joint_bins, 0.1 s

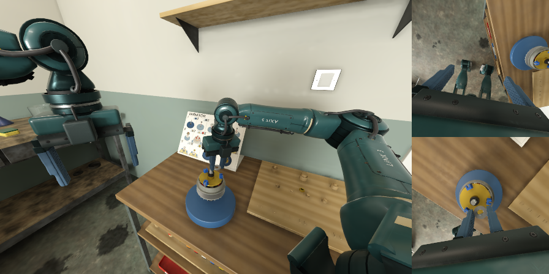R joints 114 63 -101 114 -84 89 61, 436 -281 211, 17 -1 -98, -18 -98 -2, 28. L joints 123 17 -93 86 -59 98 -109, 416 24 332, 0 0 -100, 0 -100 0, 110. Torso joints 309. Base. Head -30 25. Camera 109 -46 510, 79 -45 -42, -50 -87 0

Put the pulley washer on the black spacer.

127 126 128 126 128 127 128 40 128 128 128 128 128 128 128 255 128 128 128 128 128 128
